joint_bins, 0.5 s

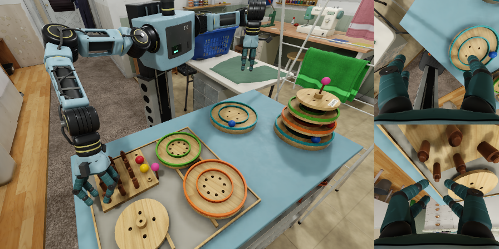R joints 39 108 -66 89 91 -44 -55, 361 -688 87, 29 -29 -91, 72 70 0, 28, tips 19 -22 131, 19 22 131, -19 21 131, -19 -22 131. L joints 95 43 -79 110 -82 102 3, 426 135 223, 0 0 -100, 41 -91 0, 112, tips 19 66 131, 19 -66 131, -19 -66 131, -19 66 131. Torso joints 667. Base. Camera 728 -740 555, -48 61 -63, 80 60 -3

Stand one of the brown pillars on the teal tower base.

128 128 128 129 127 129 130 64 128 128 128 128 128 128 128 128 128 128 128 128 128 128 128 128 128 128 128 255 128 128 128 128 128 128 128 128 128 128 128 128 128 128 128 128
